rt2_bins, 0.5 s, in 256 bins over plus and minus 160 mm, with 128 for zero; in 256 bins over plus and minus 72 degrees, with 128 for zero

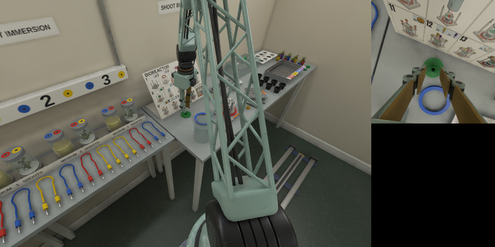R 673 -414 69, 0 0 -100, 26 -97 0, 40. Base. Camera 41 155 738, 54 -48 -69, -67 -74 0

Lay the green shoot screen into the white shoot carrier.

0 127 127 113 128 128 128 197 128 128 128
